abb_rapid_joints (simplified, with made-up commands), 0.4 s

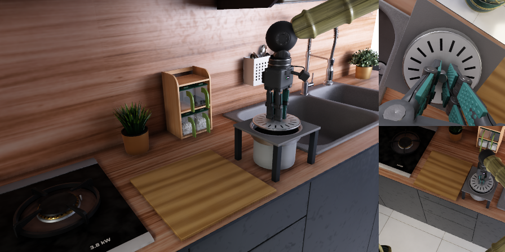R joints 140 42 29 99 -55 -67 33, 754 -355 171, 0 0 -100, 5 100 0, 14. Torso joints 639. Camera 370 449 507, 63 -67 -39, -74 -67 -6
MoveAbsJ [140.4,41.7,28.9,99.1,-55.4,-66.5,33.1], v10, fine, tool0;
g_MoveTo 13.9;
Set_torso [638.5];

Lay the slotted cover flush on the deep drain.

MoveAbsJ [140.0,41.6,28.7,99.2,-55.6,-65.8,33.3], v20, fine, tool0;
g_MoveTo 0.4;
